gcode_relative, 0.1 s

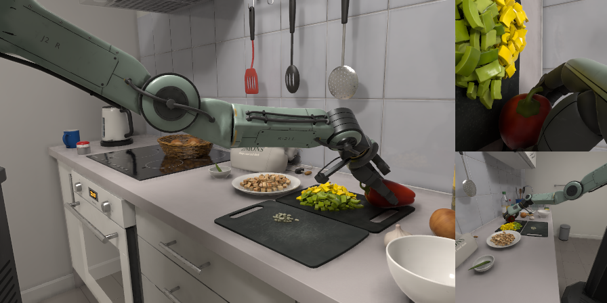R 164 -854 953, -17 -65 -74, 95 -31 5, 59, tips 20 18 148, 31 96 150, 8 96 150, -13 49 77. Camera -528 -320 1228, 96 -20 -20, -21 -98 -4

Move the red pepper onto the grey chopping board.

G91 G1 X0.0 Y0.0 Z4.8 A0.0 B0.0 C0.0 S42.4
M100 (thumb) 0.1 2.9 -0.2
M100 (index) -0.9 -4.4 -0.2
M100 (middle) 0.0 -3.5 -0.2
M100 (ring) 0.0 0.1 -1.6
